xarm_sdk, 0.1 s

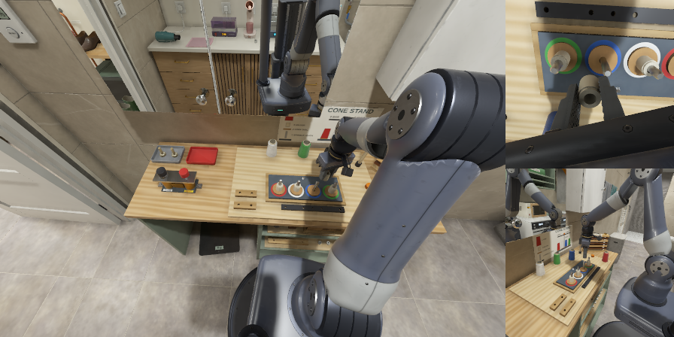R 472 -7 132, 0 0 -100, -50 87 0, 25. Base. Camera 13 171 718, 58 14 -80, 23 -97 0
arm.set_servo_cartesian([472.4, -7.4, 132.1, -180.0, 0.0, -149.9])
arm.set_gripper_position(196)
base.move(0.0, 0.0, 0.0)

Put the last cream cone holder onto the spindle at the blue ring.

arm.set_servo_cartesian([459.1, 12.6, 130.2, -180.3, 0.0, -149.9])
arm.set_gripper_position(148)
base.move(-0.1, 0.1, 0.0)
